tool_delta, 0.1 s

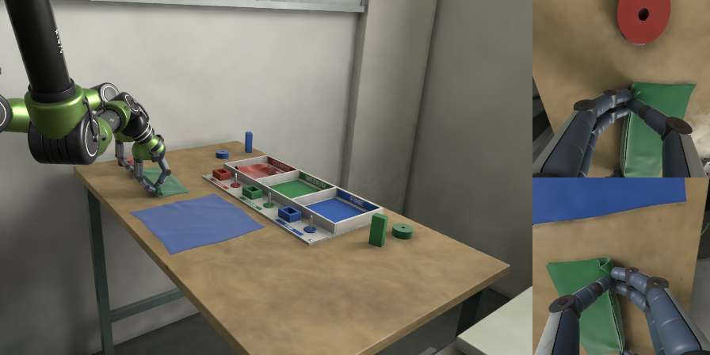R -308 489 1172, -2 100 -1, -85 -2 -53, 0, tips 0 -18 142, 12 -4 143, -12 -5 143. L -409 489 1335, -2 100 -1, 85 2 52, 0, tips 0 16 142, 12 4 143, -12 5 143. Base. Camera 513, 1 35 93, 100 -4 0

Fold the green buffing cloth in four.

R500502499t500519491i500487493m500485491 L500498500t500481491i500514492m500515491 B500500500
